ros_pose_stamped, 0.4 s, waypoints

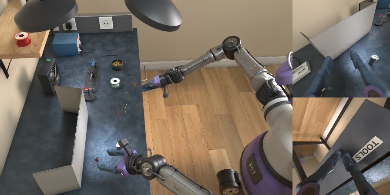R 584 -580 33, 83 -12 -54, 55 35 76, 6. L 756 9 253, 77 -45 -45, -51 -86 0, 50. Camera 648 553 1127, -5 -70 -72, -100 7 0
right_pose: {position: {x: 0.5842, y: -0.5803, z: 0.0329}, orientation: {x: 0.524, y: 0.705, z: 0.226, w: 0.421}}
right_gripper: {position: 0.0065}
left_pose: {position: {x: 0.7558, y: 0.0091, z: 0.2533}, orientation: {x: 0.823, y: -0.225, z: 0.504, w: 0.138}}
left_gripper: {position: 0.0500}

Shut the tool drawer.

right_pose: {position: {x: 0.5917, y: -0.5799, z: 0.0349}, orientation: {x: 0.523, y: 0.705, z: 0.227, w: 0.421}}
right_gripper: {position: 0.0088}
left_pose: {position: {x: 0.7564, y: 0.0090, z: 0.2530}, orientation: {x: 0.823, y: -0.225, z: 0.503, w: 0.139}}
